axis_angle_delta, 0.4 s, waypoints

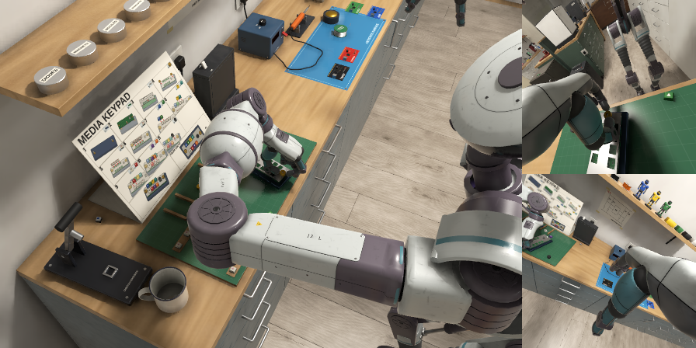R 327 -561 405, 0 0 -100, 100 -9 0, 119, tips 21 -14 152, 30 130 154, 6 130 155. L 579 -138 39, 1 2 -100, 97 26 1, 8, tips 26 -37 133, 27 -77 135, 9 -55 81. Camera 262 696 1097, 27 -58 -77, -90 -43 1

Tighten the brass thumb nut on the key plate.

right position: -0.1 0.0 0.0; rotation: -0.02 0.18 0.98 0.5; thumb: 0.0 0.0 0.0; index: 0.0 0.0 0.0
left position: 0.0 0.0 0.0; rotation: -0.04 0.03 1.00 15.1; gripper: 0.7; thumb: 0.0 -0.1 0.1; index: -0.1 -0.2 0.0; middle: 0.0 0.0 1.1
